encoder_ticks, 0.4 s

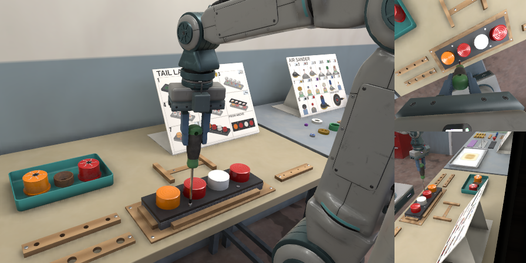R joints -11 -11 -3 117 -2 73 29, 372 32 1074, 1 -2 -100, -35 -94 1, 31. Torso joints 430. Base. Camera -117 388 1351, 74 -55 -40, -57 -82 6
1927,1926,2010,3383,2027,2880,2373,31,430,0,0,2048

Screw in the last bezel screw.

2008,1925,2075,3393,2047,2870,2979,21,430,0,0,2048
